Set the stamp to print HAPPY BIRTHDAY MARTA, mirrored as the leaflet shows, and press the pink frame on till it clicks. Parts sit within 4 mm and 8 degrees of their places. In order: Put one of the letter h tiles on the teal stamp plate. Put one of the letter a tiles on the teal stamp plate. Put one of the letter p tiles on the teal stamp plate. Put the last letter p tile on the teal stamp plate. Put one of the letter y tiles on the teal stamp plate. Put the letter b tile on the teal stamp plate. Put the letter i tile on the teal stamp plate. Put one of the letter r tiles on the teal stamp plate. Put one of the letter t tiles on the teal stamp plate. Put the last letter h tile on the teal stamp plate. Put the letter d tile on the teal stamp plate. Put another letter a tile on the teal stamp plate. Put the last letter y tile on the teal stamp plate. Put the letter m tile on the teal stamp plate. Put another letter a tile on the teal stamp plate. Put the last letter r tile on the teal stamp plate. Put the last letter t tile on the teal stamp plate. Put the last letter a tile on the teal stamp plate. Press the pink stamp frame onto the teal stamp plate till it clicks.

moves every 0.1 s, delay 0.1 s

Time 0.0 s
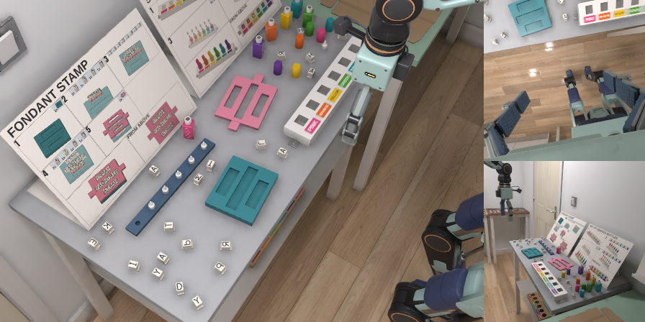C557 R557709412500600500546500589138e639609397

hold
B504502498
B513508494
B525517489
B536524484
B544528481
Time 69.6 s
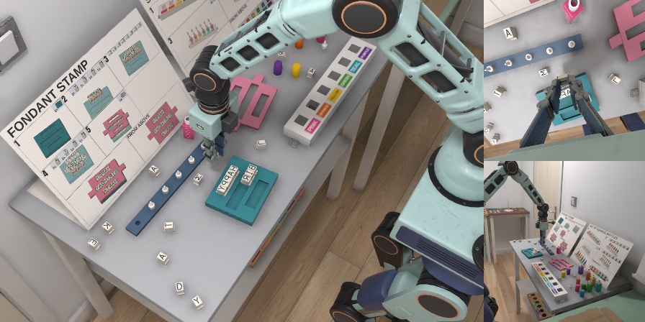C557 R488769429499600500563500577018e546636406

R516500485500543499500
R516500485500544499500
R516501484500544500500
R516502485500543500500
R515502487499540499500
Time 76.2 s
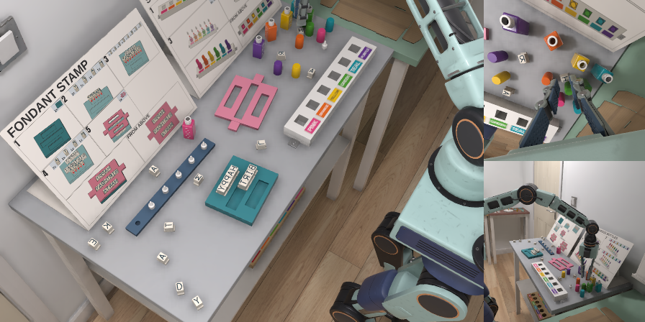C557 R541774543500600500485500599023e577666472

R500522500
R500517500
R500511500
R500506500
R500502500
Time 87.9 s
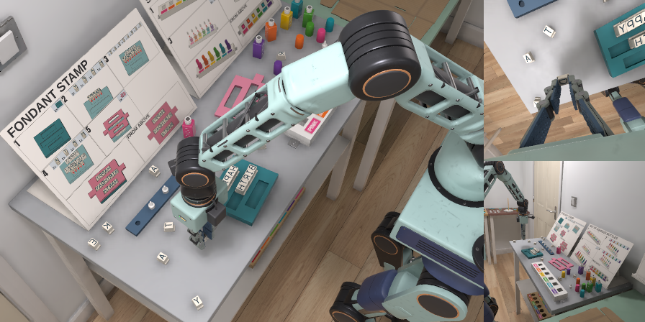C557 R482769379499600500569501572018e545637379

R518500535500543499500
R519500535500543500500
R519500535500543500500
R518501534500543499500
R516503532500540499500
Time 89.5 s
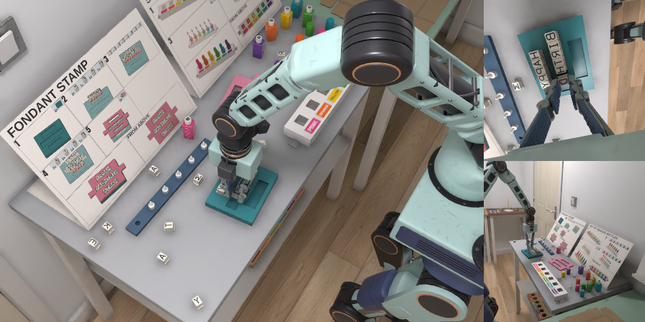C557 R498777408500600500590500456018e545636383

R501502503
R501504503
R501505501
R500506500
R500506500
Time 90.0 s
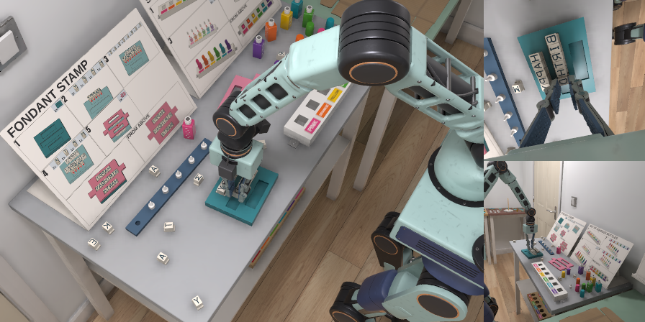C557 R498778409500600500590500456018e544637384

R500504501
hold
hold
R500501500500500500510
R500501500500500500508
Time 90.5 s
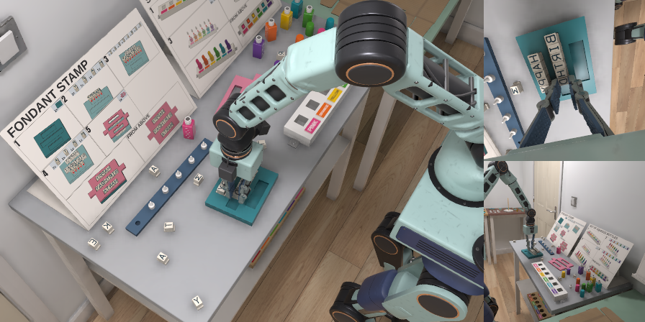C557 R498780409500600500590500456018e544638385

hold
hold
R500495500
R500485500
R494480502500501500500
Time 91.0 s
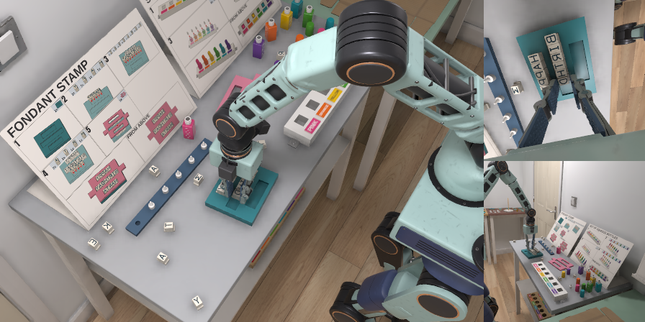C557 R498778410500600500590500456026e544637385

R482480507500502500500e501500495
R467486512500503500500
R456494515500504500500
R450499518500505500500
R450500518500505500500
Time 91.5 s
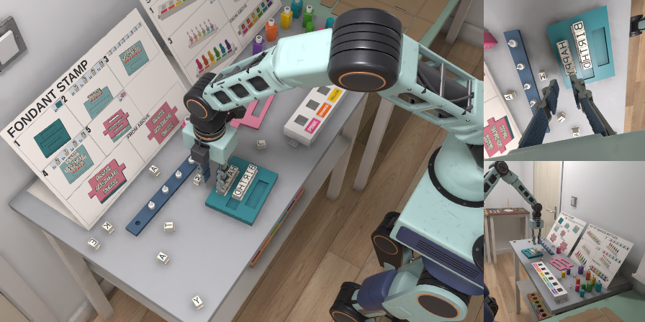C557 R483771415500600500587500451026e542640384

R449500517500504500500
R449500518500504501500
R452501517500504501500
R456503515500504501500
R468507511500503502500
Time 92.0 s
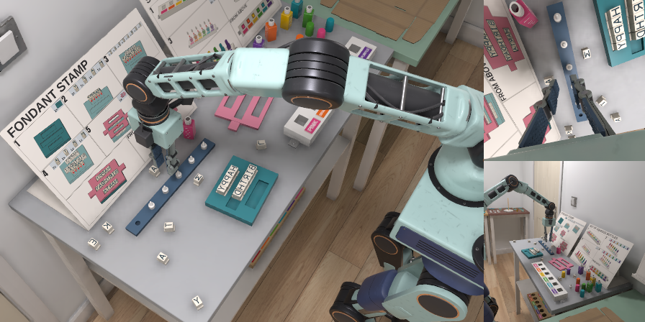C557 R456771425501600500583499444026e528660391

R481509507
R491507503
R496503501
hold
R500500500
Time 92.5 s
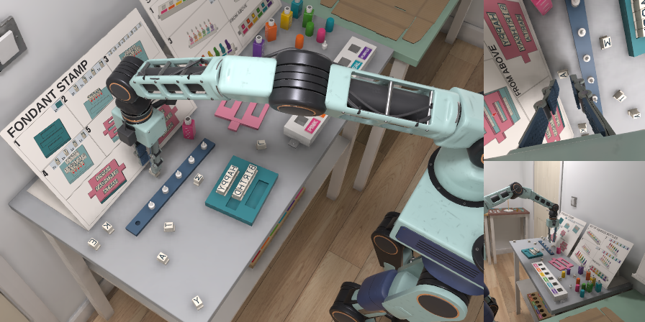C557 R448775427500600500582500442026e524671396

hold
R500503500
R500509501
R500515501
R499518501501501500500
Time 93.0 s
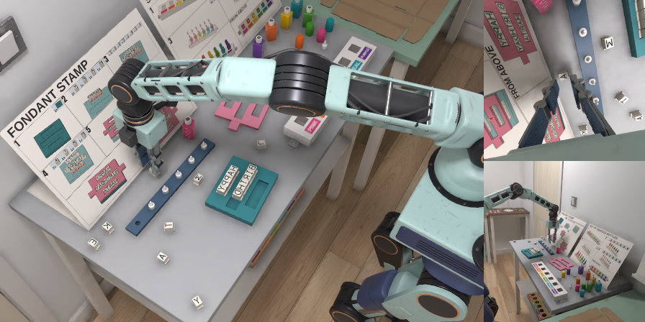C557 R448777428500600500582500442026e524672396

R499515500
R500509499500500500500
R500504500
hold
hold
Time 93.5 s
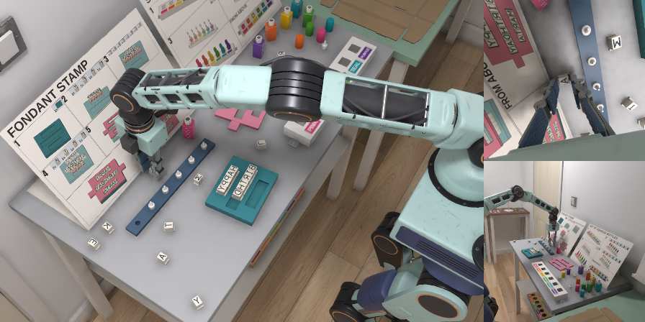C557 R448783428500600500581500442026e523676397

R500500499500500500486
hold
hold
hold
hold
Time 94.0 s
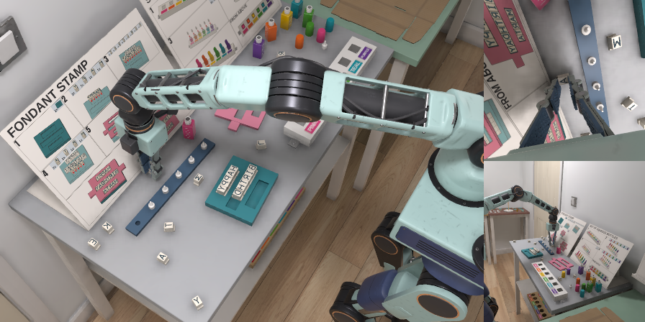C557 R448783428500600500581500442018e523676397

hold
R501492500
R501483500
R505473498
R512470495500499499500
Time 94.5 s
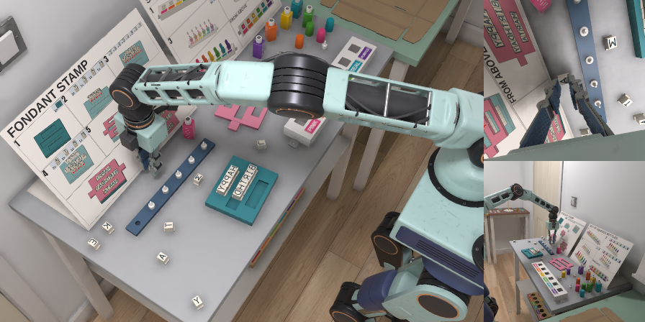C557 R449776427499600500581501442018e524670396

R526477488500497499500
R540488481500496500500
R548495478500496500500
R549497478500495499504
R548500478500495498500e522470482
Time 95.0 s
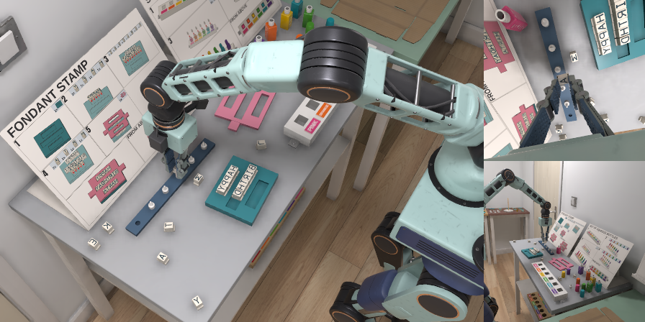C557 R467769419498600500585502447019e533651388

R548501478500496498500
R547501479500496499504
R545502480500496499500
R535507484500497499500
R523513489500498499500
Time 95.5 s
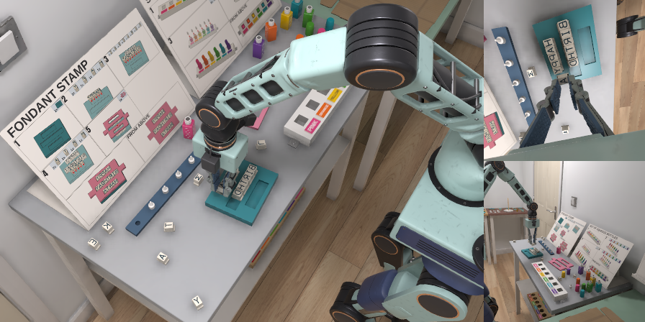C557 R494770407499600501589501454018e547634380

R511516495
R503515499
R500511500
R500506500
R500502500
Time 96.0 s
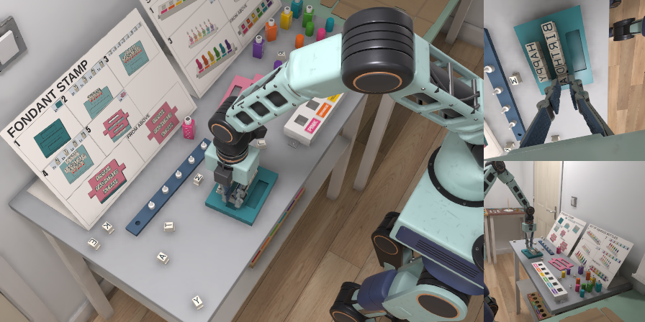C557 R496777405500600500589500455018e545637380

hold
hold
R500501501
R501502503500499500500
R501504502
R500505501
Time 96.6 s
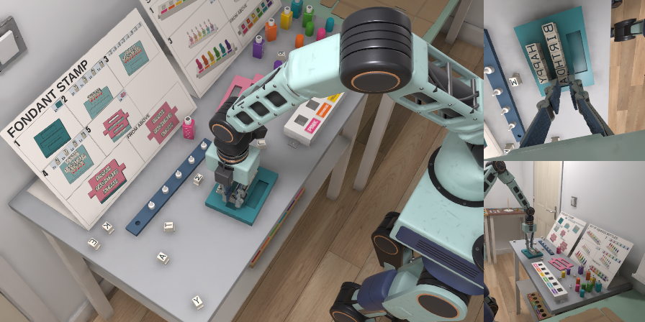C557 R497778406500600500590501456018e545637381

R500505501
R500505501
hold
hold
R500503501500500500510
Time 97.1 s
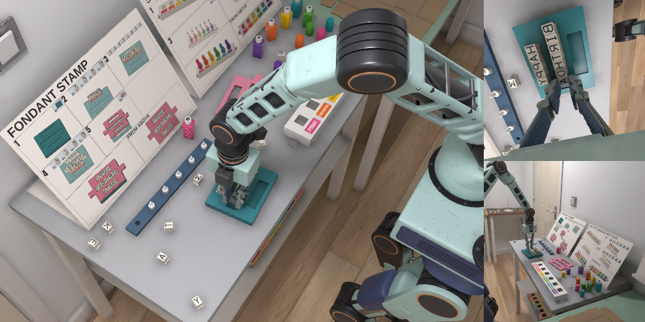C557 R497779406500600500590500456018e544638382

R500503501500500500508
hold
R500501500
R501495500
R500485500
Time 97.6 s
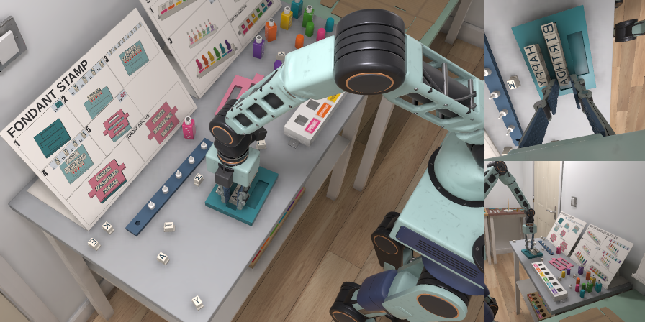C557 R497780406500600500590500456026e543639382

R498480495500494500500
R496480486500483500500
R492486476500470500500
R490494469500461500500
R488498466500455500500
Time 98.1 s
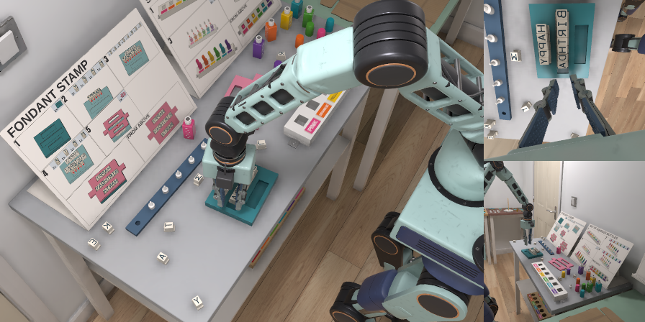C557 R494771399499600500599501488026e548633380

R488500464501454500500
R488500464501454500500
R488500463500453500500
R488500464500454500500
R488500465500454500500
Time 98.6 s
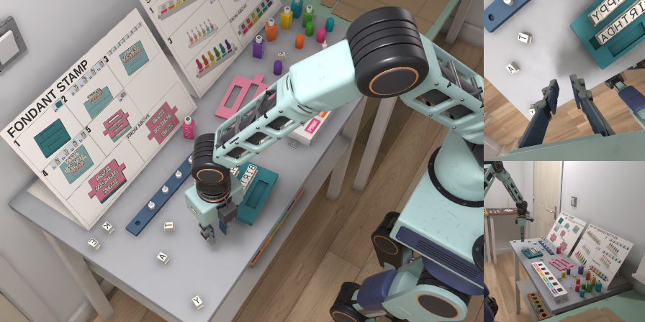C557 R487771377500600501566500575026e547636378

R488500465500454500500
R488500465500454500500
R488500464500454500500
R488500464500454500500
R489501466500456500500
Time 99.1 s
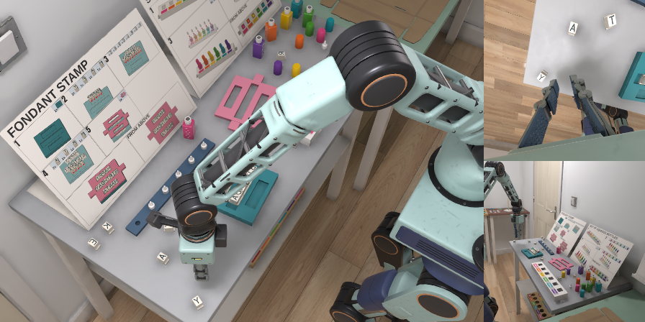C557 R481771359500600501492499600026e543640377

R490502470499462500500
R493505478499472500500
R496510490500486500500
R499510496500495500500
R500506499
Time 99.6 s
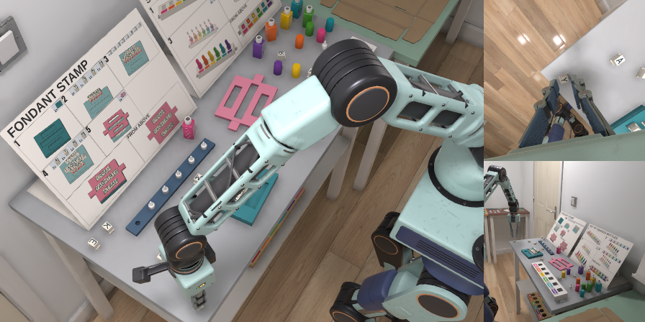C557 R477774348500600501444500583026e538646375

hold
hold
hold
R500506500
R500513500
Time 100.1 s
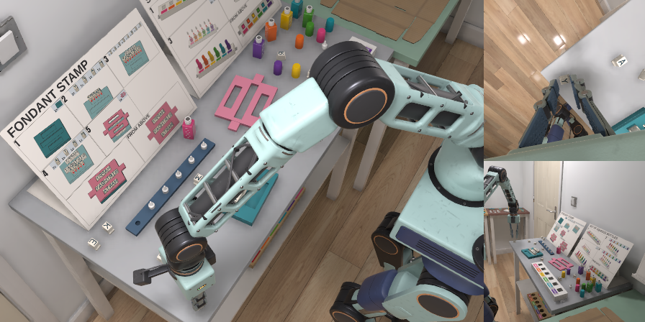C557 R477776348500600500443500582026e537648375

R499517499
R499517499
R500512500
R501506501
hold
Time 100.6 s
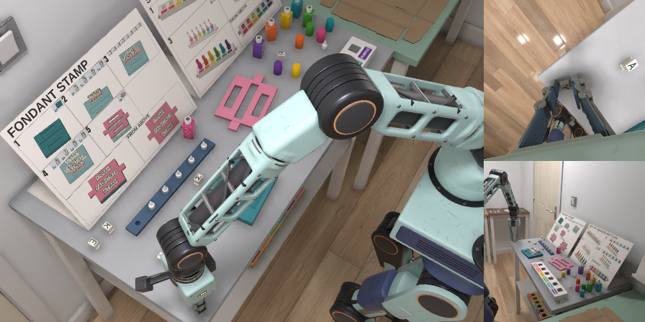C557 R477783347500600500443500582026e535652374

R500500500
hold
R500500500500500500486
R500500500
hold
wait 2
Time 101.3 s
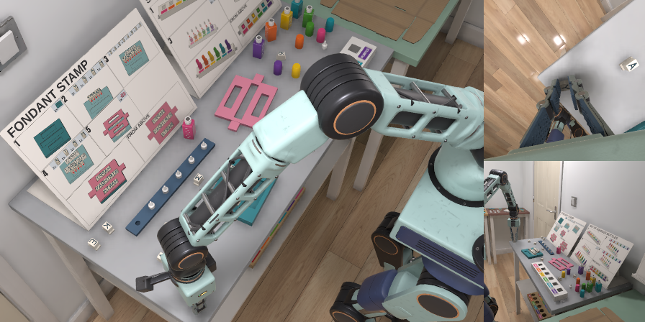C557 R477783347500600500443500582019e535652374

hold
hold
hold
R500494500
R500486501
R501476503500499500500
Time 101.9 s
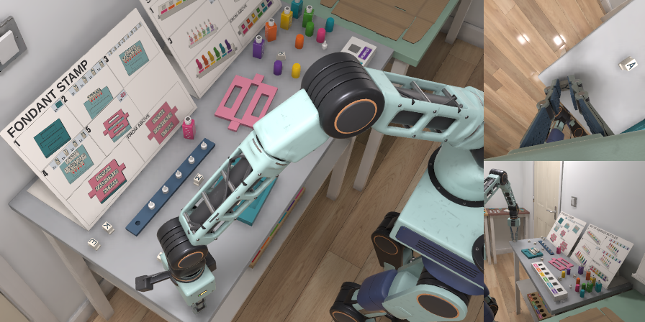C557 R477781347500600500443500582018e535651374

R503471508500498500500
R507475522500494500500
R512485537500490499500
R514493546500488499500
R515497547500488499500
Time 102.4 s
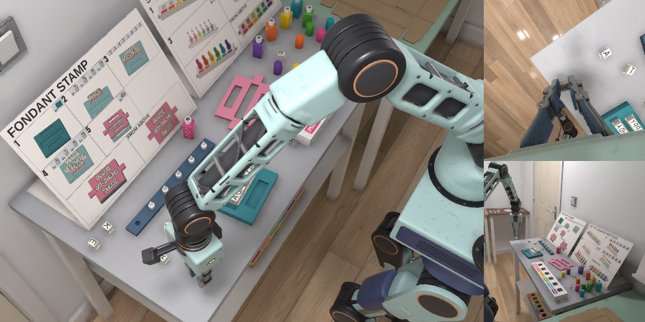C557 R480770359499600500435500576018e541641382

R515499546500488500500
R515499548501488500500
R515500547501488499500
R515500546500487499500
R515501545500488499500
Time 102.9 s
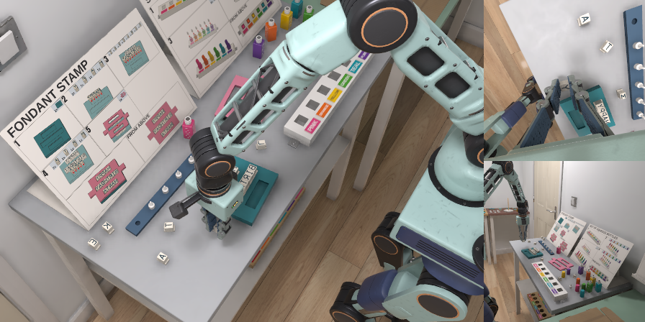C557 R489769385500600500419500558018e546634398

R514502542500489500500
R510507533501492500500
R507512522501495499500
R503515510501497499500
R501515503
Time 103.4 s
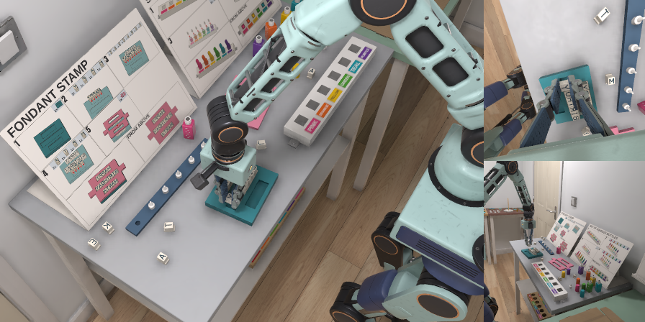C557 R495773402500600500411500545018e549633410

R500510500
R500506500
hold
hold
hold
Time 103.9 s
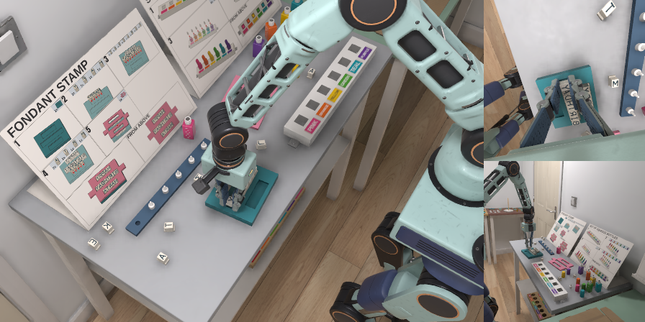C557 R495777402500600500410500544018e547636410

R500501499
R500502499
R501504500
R501505500499500501500e498502498
R500506500
R500505500500500500500
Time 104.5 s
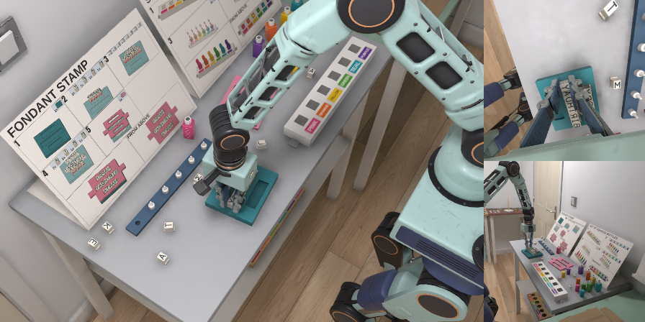C557 R495779402499600499410500544018e546636410

hold
R500501500
R500501500
hold
R500501500500500500510
R500501500500500500508
hold
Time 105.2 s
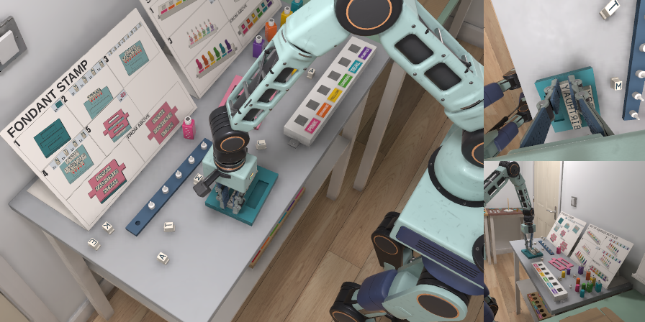C557 R495780402500600500410500544021e545637409

hold
R500498500
R500490500
R499482501500502500500
R496479505500512500500
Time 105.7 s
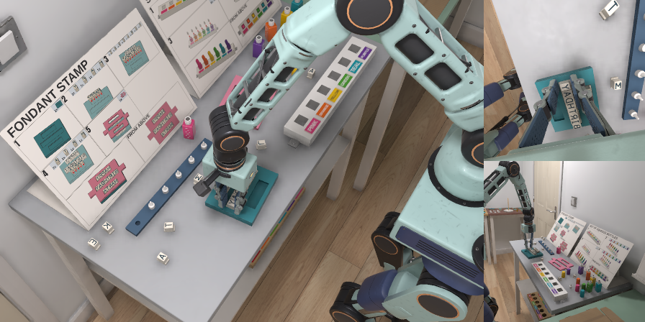C557 R495778402500600500410500544026e546636409

R490482510500525500500
R485489515500536500500
R482495518499544500500
R480498520499548500500
R480499520500547500500
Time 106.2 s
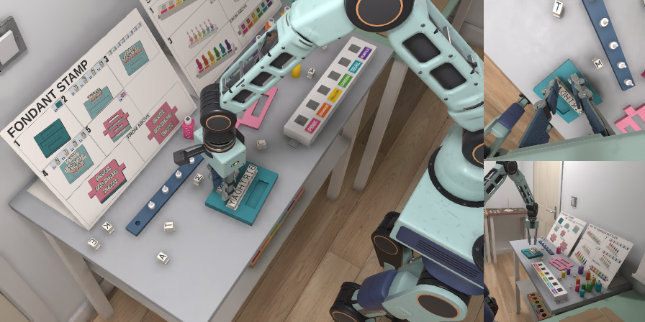C557 R489771409500600500445500584026e548634408

R480499520500548500500
R481499520500547500500
R483501518500542500500
R485503516500537501500
R490507510500525501500
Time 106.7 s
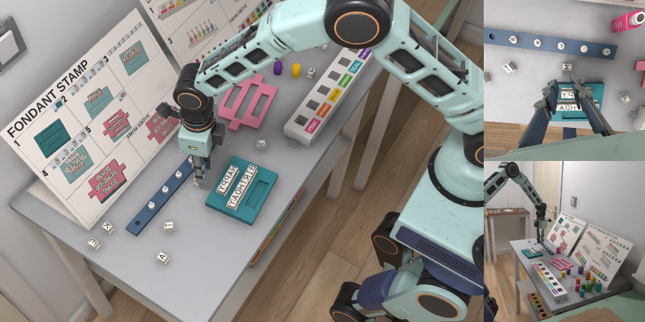C557 R479770420500600499529500596026e542640405

R495509505501514500500
R498506503501506500500
R499502500
R500500500
hold
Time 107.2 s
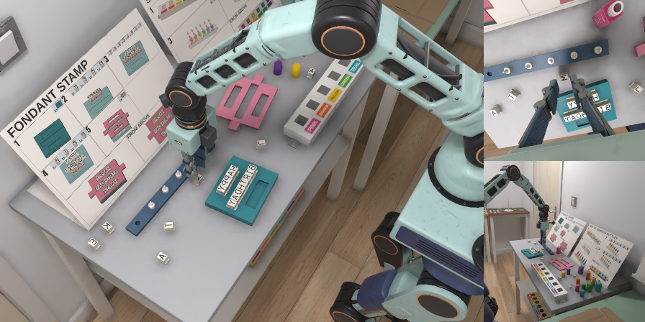C557 R476773423500600500553500585026e539644404

hold
R500502500
R500504499
R500509499
R500515500
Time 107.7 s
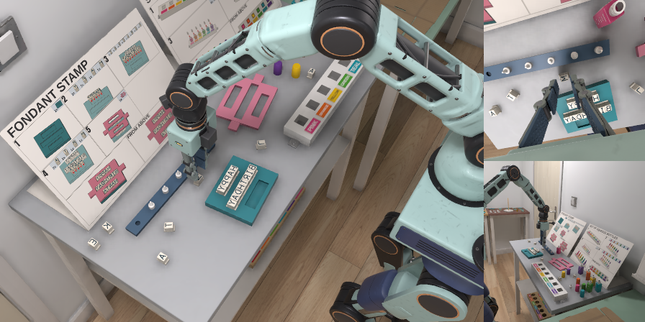C557 R476775423500600500553500585026e538644404

R499518500
R500517500
R500512500
R500506500
hold
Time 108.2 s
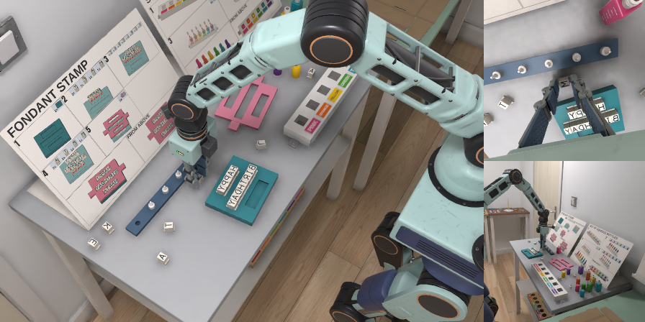C557 R476783422500600500552500585026e535649405

hold
R500500500500499500486
hold
hold
hold
hold
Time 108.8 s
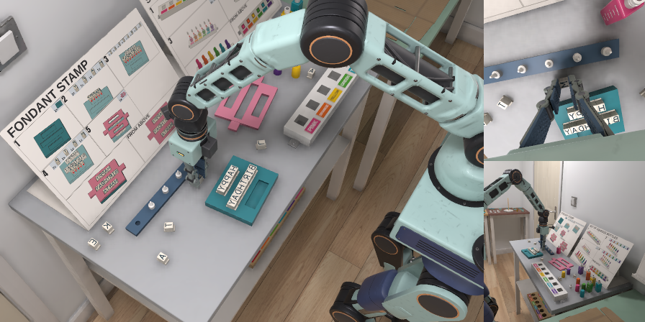C557 R476783422500600500552500586019e535649405

hold
hold
hold
R500491500
R500482500
R501475500
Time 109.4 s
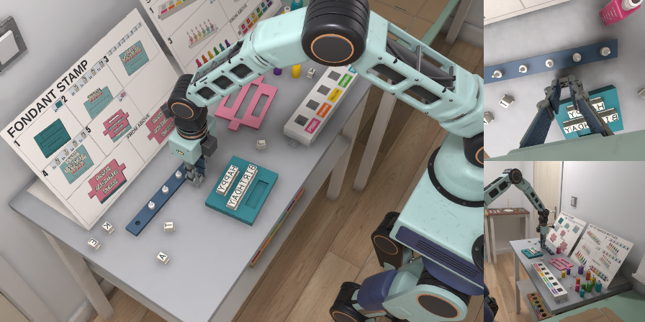C557 R476780422500600500552500586018e535648405

R502473500500502500500
R508476499499510500500
R516482497499519500500
R526491496500529500500
R532498495500536499500
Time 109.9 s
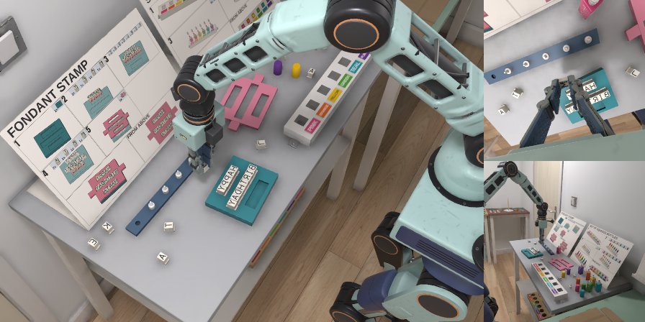C557 R481768422499600500568501573018e542639402

R534501495500539499500
R535501495499540499500
R535501495499540499500
R535502495500541499500
R533503495500539499500
